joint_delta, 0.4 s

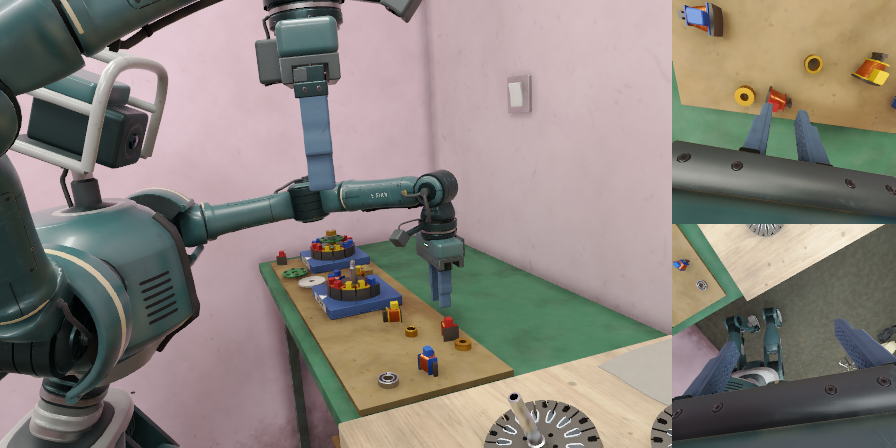R joints -15 144 42 77 -40 111 -155, 385 -298 410, 0 0 -100, 0 -100 0, 110. L joints 93 20 -86 62 -90 97 -127, 580 132 92, -1 0 -100, -18 98 1, 27. Torso joints 326. Base. Camera 389 -768 465, 1 97 -23, 99 -3 -10

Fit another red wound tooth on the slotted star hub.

L487472494461489479484500 B500500500
